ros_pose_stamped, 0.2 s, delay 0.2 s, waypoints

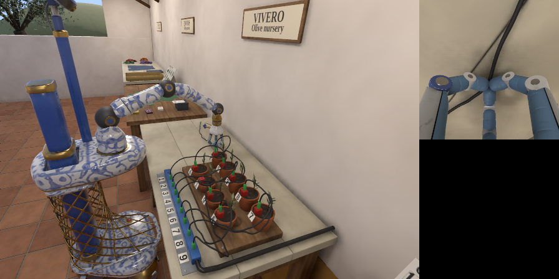R 667 -16 5, -1 -1 -100, 100 0 -1, 2, tips 0 -9 133, 8 5 133, -7 5 133. Base. Camera 43 -1114 680, 42 79 -45, 89 -45 3
pose: {position: {x: 0.6672, y: -0.0163, z: 0.0053}, orientation: {x: -0.706, y: -0.708, z: 0.006, w: 0.003}}
gripper: {position: 0.0023}
thumb: {thumb_x: 0.0000, thumb_y: -0.0093, thumb_z: 0.1327}
index: {index_x: 0.0080, index_y: 0.0046, index_z: 0.1328}
middle: {middle_x: -0.0074, middle_y: 0.0049, middle_z: 0.1327}
base: {forward: 0.0000, left: 0.0000, turn_left: 0.000}

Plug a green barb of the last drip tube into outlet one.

pose: {position: {x: 0.6669, y: -0.0111, z: -0.0010}, orientation: {x: -0.706, y: -0.708, z: 0.005, w: 0.003}}
gripper: {position: 0.0204}
thumb: {thumb_x: 0.0000, thumb_y: -0.0225, thumb_z: 0.1326}
index: {index_x: 0.0190, index_y: 0.0106, index_z: 0.1328}
middle: {middle_x: -0.0184, middle_y: 0.0109, middle_z: 0.1327}
